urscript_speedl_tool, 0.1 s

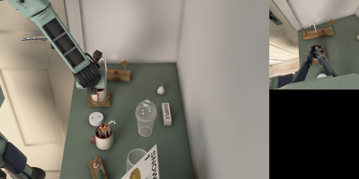R -137 897 965, -1 76 65, 100 -1 2, 13. Camera 1842, 1 69 72, 100 -1 0

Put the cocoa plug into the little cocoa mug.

speedl(in_tool([0.000, 0.000, 0.000, 0.00, 0.00, 0.00]), a=5)
rq_move(215)
